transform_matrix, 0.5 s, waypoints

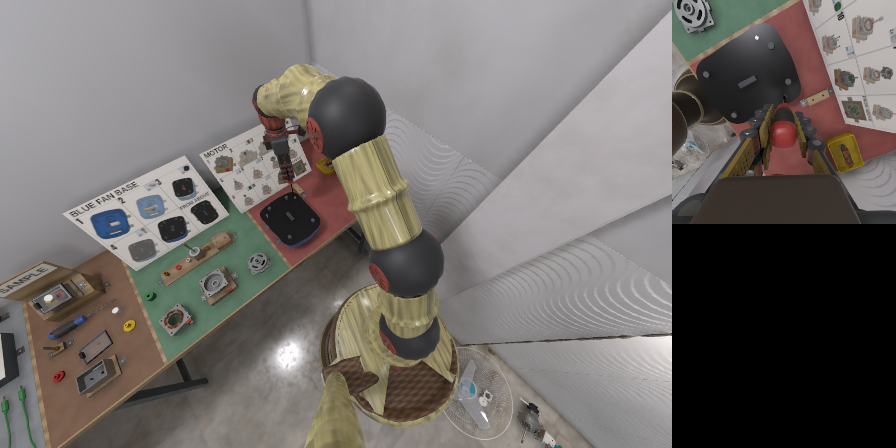R 674 155 1056, 0 0 -100, 100 -2 0, 28. Camera 43 172 1704, 47 -16 -87, -32 -95 0
matrix: 0.020 1.000 -0.001 0.674 1.000 -0.020 -0.003 0.155 -0.003 -0.001 -1.000 1.056; gripper: 0.028

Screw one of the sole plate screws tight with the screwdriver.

matrix: -0.773 0.635 0.003 0.674 0.635 0.773 -0.001 0.153 -0.003 0.001 -1.000 1.056; gripper: 0.000
